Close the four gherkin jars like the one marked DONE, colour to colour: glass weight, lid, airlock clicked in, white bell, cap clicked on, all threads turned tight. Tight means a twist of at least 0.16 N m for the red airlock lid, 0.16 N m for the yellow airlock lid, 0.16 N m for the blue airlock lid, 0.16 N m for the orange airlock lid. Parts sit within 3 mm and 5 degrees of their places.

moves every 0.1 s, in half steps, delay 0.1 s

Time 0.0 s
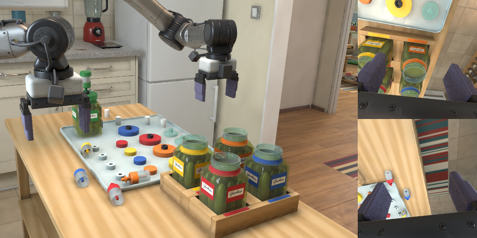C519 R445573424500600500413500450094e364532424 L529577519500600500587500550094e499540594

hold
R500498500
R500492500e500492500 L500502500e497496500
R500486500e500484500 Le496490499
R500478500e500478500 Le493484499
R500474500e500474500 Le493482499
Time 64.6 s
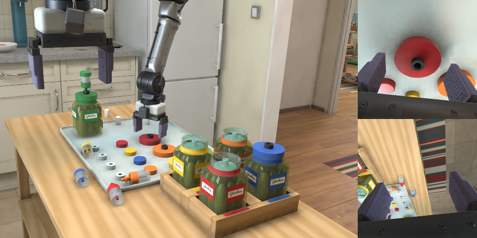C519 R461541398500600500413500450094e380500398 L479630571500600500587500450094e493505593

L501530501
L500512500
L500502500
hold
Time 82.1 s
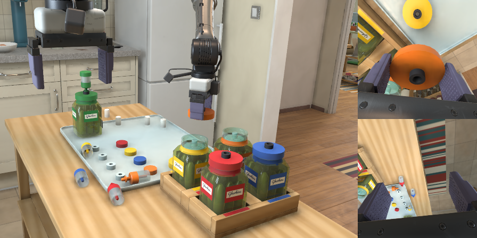C519 R462541398500600500413500450094e380501397 L525590517500600500513500599077e514496583

L588488415499402499500
L581498422499412499500
L560512444500442500500
L534522469501470499500
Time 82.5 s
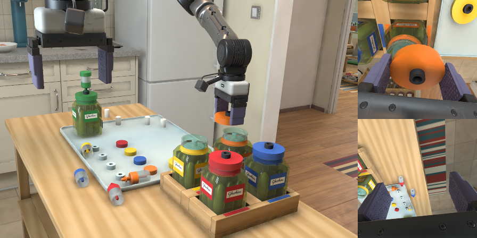C519 R462541398500600500413500450094e380501397 L542590501500600500452500588077e511511570

L514518489
hold
L500500500
hold
L500502500
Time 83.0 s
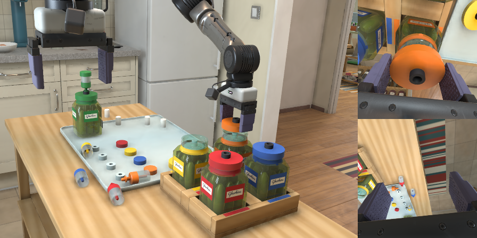C519 R462541398500600500413500450094e380501397 L543591500501600501450500587077e510513568

L500516500
L500528500
L497526500
L500514500
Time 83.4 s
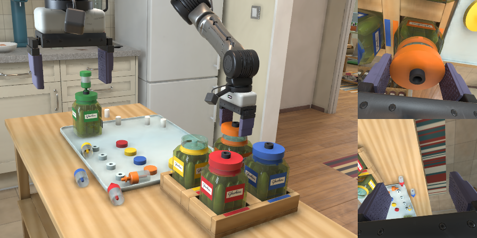C519 R461541398500600500413500450094e380501397 L542596500501600500450500587077e509515566

hold
hold
hold
hold
L500500500500526500500
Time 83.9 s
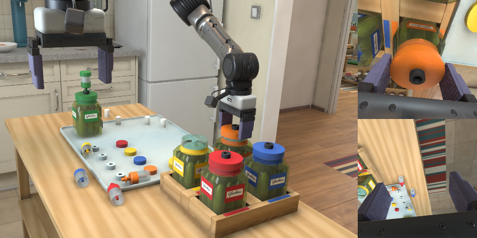C519 R462541398500600500413500450094e380501397 L543596500501600501450500587077e509515566

L500502500500558500500
L500502500500588500500
L500502500500608500500
L500502500500618500500
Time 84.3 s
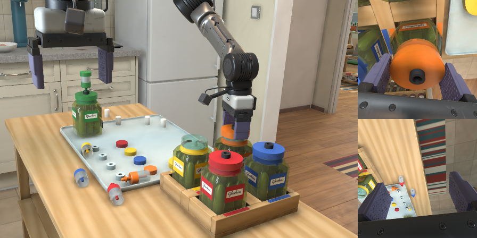C519 R462541398500600500413500450094e380501397 L543596500501600500495500600077e514511565

L500502500500620500500
L500502500500622500500
L500502500500622500500
L500502500500620500500
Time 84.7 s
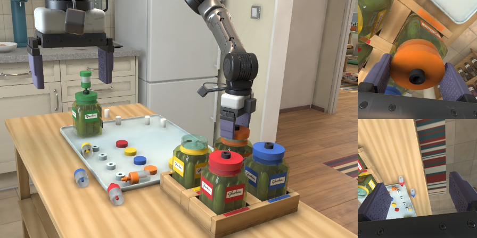C519 R462541398500600500413500450094e380501397 L543596500500600500580500560077e520504564

L500502500500620500500
L499502499500620500500
L499502499500620500500
L499502499500622500500
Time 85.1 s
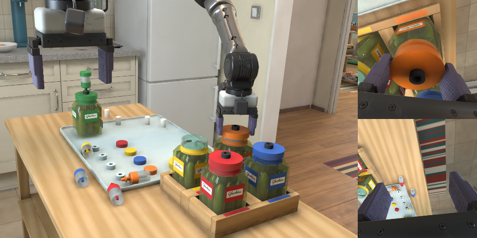C519 R462541398500600500413500450094e380501397 L543597500500600499599500488077e524500562

L499502499500622500500
L499502499500620500500
L499502499500620500500
L499502499500620500500
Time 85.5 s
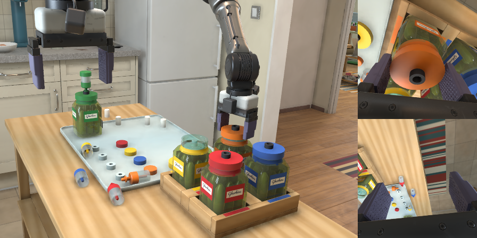C519 R462541398500600500413500450094e380501397 L543597500499600500555500416077e527497560

L499502499500622500500
L499502499500620500500
L499502499500620500500
L499502499500620500500
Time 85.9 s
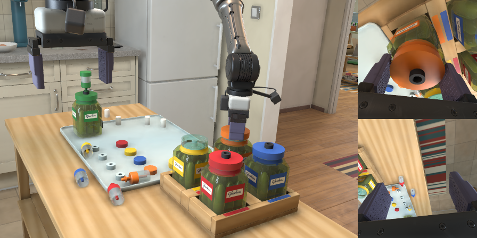C519 R462541398500600500413500450094e380501397 L543597500499600500461500408077e529495558

L499502499500616500500
L499502499500588500500
L499502499499556499500
L499502499499540499500
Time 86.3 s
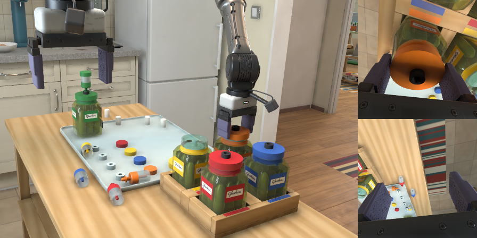C519 R462541398500600500413500450094e380501397 L543597500500600500413500450077e530493556

L499502499500536500500
L499502499500536500500
L499502499500536500500e510488487
L497502497500534500500e523472469
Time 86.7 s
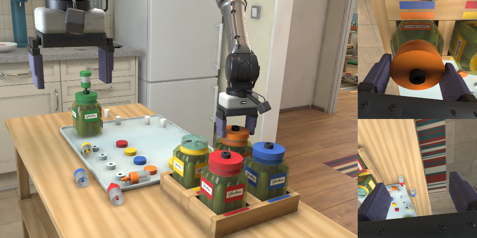C519 R462541398500600500413500450094e380501397 L543597500500600500404500471077e531492555

L497502497500526500500e531460455
L497502497500520500500e533456448
L496502499500518500500e530458442
L499502499500516500510e523462446
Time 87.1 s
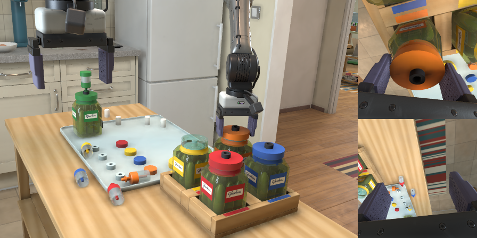C519 R462541398500600500413500450094e380501397 L543597500500600500400500491077e537483545

L499502499500510500509
hold
hold
L501500501500490500500
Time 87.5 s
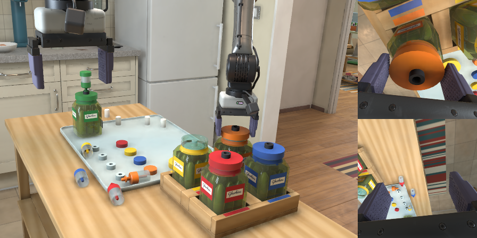C519 R461541398500600500413500450094e380500398 L542597500500600500400500496087e539481541

L501498501500452500500
L500500503500414500500e499502507
L500500500500394500500
L500500500500392500500
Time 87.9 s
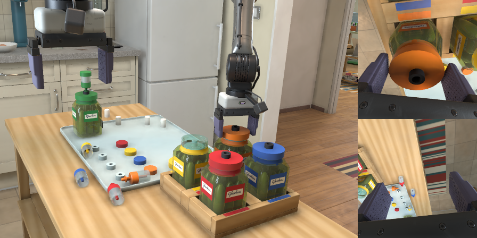C519 R462541398500600500413500450094e380501398 L543597500500600500415500447086e538482543

L500500500500390500500
L500500500500390500500
L500500500500390500500e499504504
L500500500500392500500
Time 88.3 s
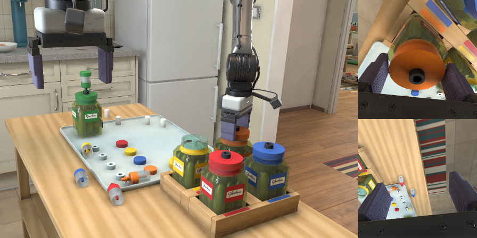C519 R461541398500600500413500450094e380501397 L543597500500600500478500402086e538483545

L501500499500392500500
L500500500501392501500
L499500501500392500500
L500500500500392500500
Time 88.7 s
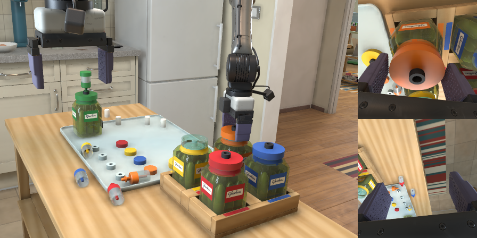C519 R461541398500600500413500450094e380501397 L543597500499600500545500411086e537484547

L500500500500390500500
L500500500500390500500e497502506
L500500500500392500500
L501500499500402500486
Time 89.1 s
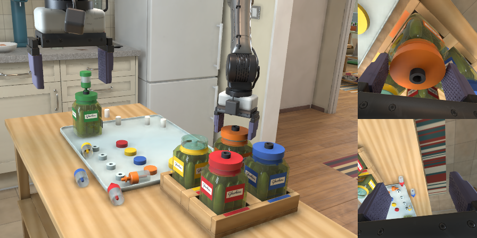C519 R462541398500600500413500450094e380500397 L543597500500600500598500478086e536485548

L500500500500438500500
hold
hold
hold
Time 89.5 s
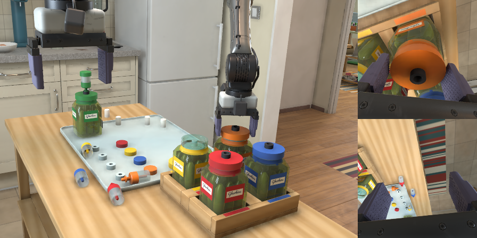C519 R462541398500600500413500450094e380501397 L543597500500600500600500505077e536486549

hold
L500500500500512500500
L500500500500554500494
L499502499500596500500
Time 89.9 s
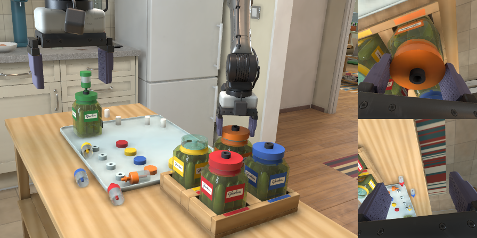C519 R462541398500600500413500450094e380501397 L543597500500600500600500498077e536486549

L499502499500616500500e506492489
L500502500500620500500
L500502500500620500500
L500502500500620500500
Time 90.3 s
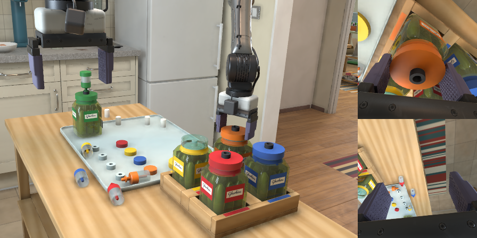C519 R462541398500600500413500450094e380501397 L543597500499600500558500418077e537484547

L500502500500622500500
L500502500500622500500e506492486
L500502500500620500500
L499502499500620500500
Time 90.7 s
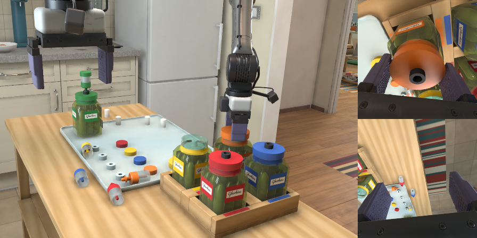C519 R462541398500600500413500450094e380501397 L543597500499600500474500403077e538483544

L499502499500620500500
L499502499500614500500
L499500499500592500500
L499500499500568500500e503494489
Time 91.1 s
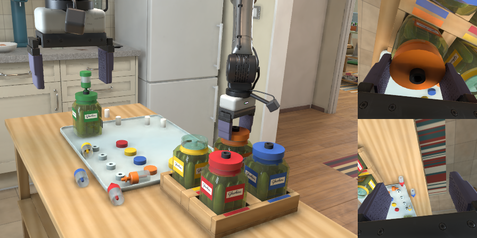C519 R462541398500600500413500450094e380501397 L543598500500600501414500449077e538482543

L499500499500550500500
L500500497500540500500
L499500499500526500500
L499500499500516500500
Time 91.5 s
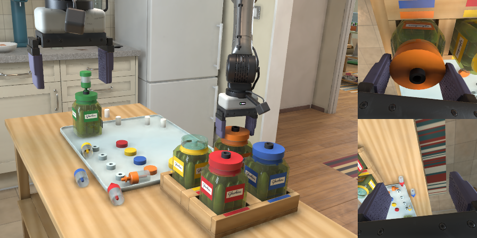C519 R462541398500600500413500450094e380500398 L543598500500600501405500470077e539481542

hold
hold
L500500500500506500511
hold
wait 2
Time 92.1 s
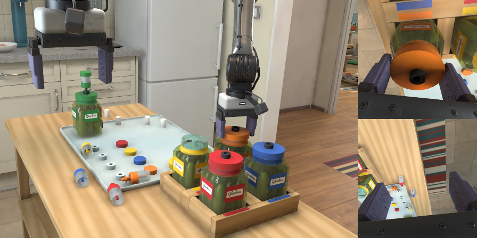C519 R462541398500600500413500450094e380500398 L543598500500600501404500472077e539481541

hold
hold
hold
L500500500500502500500
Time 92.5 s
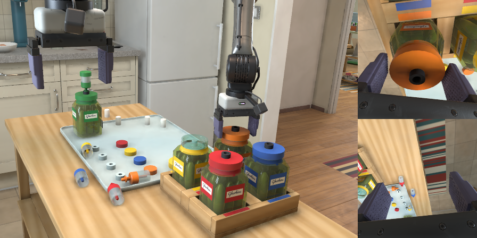C519 R462541398500600500413500450094e380500398 L543598500500600501403500474088e539481541

hold
hold
L500472500
L494446503500496500506
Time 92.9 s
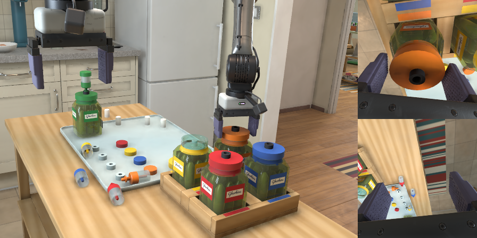C519 R461541398500600500413500450094e380500398 L543594500500600501403500475088e539480542

L479448518500474500500
L455470531500450500500
L433490544500426500500e489498554
L426500548500412500500e484506555
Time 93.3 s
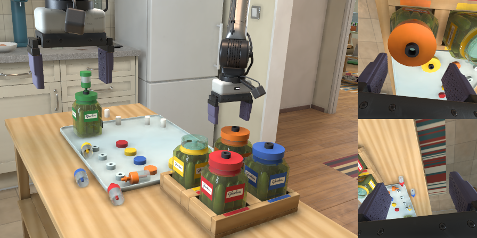C519 R462541398500600500413500450094e380501397 L534588505500600500416500446094e538475552

L423512554500404500500
L423522551499402501500
L425540546499402501500
L429558545500400500500
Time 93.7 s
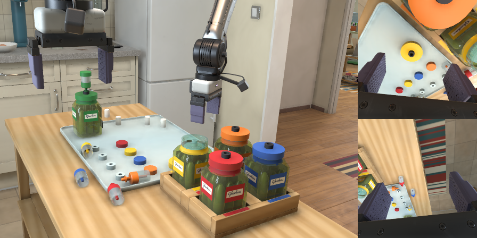C519 R462541398500600500413500450094e380501397 L517594517500600500479500402094e535479559

L438578539500398500500
L449600534500396500500
L465608524500414500500
L479602513500444500500
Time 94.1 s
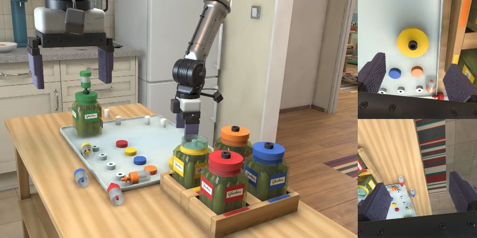C519 R461541398500600500413500450094e380501397 L508612523500600500538500408094e528495559

L491572506500472500500
L499534501500490500500
hold
hold
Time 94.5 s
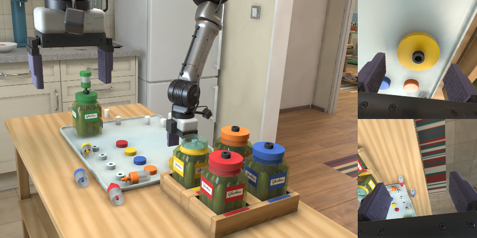C519 R462541398500600500413500450094e380501397 L507622524500600500550500413094e524503557

hold
L500522500
L503544500
L499554499
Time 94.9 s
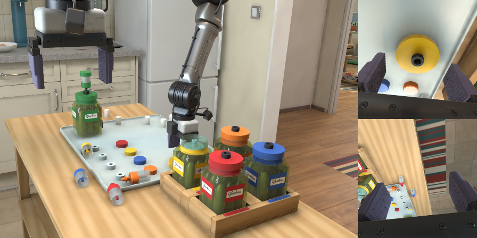C519 R462541398500600500413500450094e380501397 L507626524500600500550500413094e522506555

L501546499500500500478
L501528501
L500512500
L500504500
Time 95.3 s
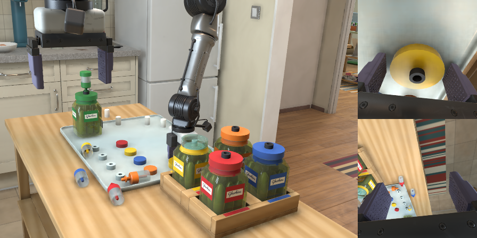C519 R462541398500600500413500450094e380501397 L507633524500600500550500413079e519511552

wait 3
L500500500500500500493
L500500500500500500504
hold
hold
L500466500500498500500
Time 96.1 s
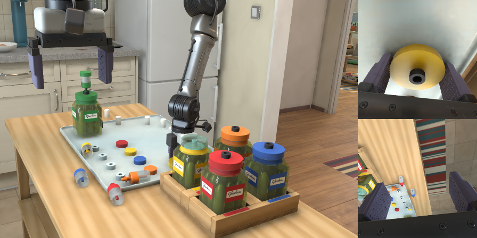C519 R461541398500600500413500450094e380501397 L507633524499600500550500413077e519511552

L500428497500490500500
L506398492500468500500
L504386482500442500500
L506386469500420500500
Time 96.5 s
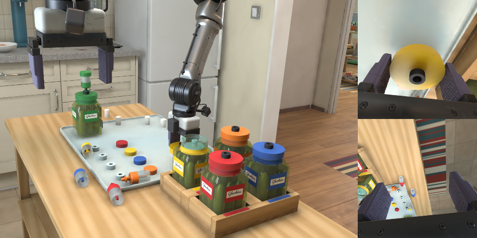C519 R462541398500600500413500450094e380501397 L507614522500600500567500426077e526498560

L509394458500406500500
L510406445500402500500
L510416436499400501500e514470500
L512430426499400501500e511486489
